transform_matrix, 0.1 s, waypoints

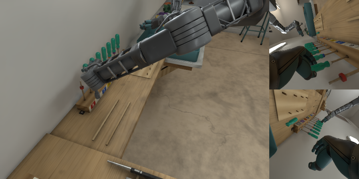R 304 -372 207, 84 -52 -16, 52 85 1, 37, tips 15 21 125, 23 73 125, 6 73 125, -10 41 66. L 654 93 184, 65 -64 -41, 70 71 0, 18, tips 6 -29 123, 22 -62 124, 6 -63 126, -10 -43 55. Base. Camera 532 822 667, -11 -75 -65, -99 14 0
right matrix: -0.136 0.524 0.841 0.304 0.093 0.852 -0.516 -0.372 -0.986 0.008 -0.165 0.207; gripper: 0.037; thumb: 0.015 0.021 0.125; index: 0.023 0.073 0.125; middle: 0.006 0.073 0.125; ring: -0.010 0.041 0.066
left matrix: -0.288 0.700 0.654 0.654 0.286 0.714 -0.639 0.093 -0.914 0.004 -0.406 0.184; gripper: 0.018; thumb: 0.006 -0.029 0.123; index: 0.022 -0.062 0.124; middle: 0.006 -0.063 0.126; ring: -0.010 -0.043 0.055
base: 0.000 0.000 0.000

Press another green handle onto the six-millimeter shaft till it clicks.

right matrix: -0.137 0.524 0.840 0.302 0.093 0.852 -0.516 -0.372 -0.986 0.007 -0.166 0.207; ring: -0.010 0.041 0.065
left matrix: -0.293 0.698 0.653 0.649 0.304 0.716 -0.629 0.095 -0.906 0.014 -0.422 0.167; gripper: 0.003; thumb: 0.019 -0.070 0.105; index: 0.021 -0.045 0.118; middle: 0.005 -0.042 0.116; ring: -0.010 -0.042 0.056
base: 0.000 0.000 -0.001
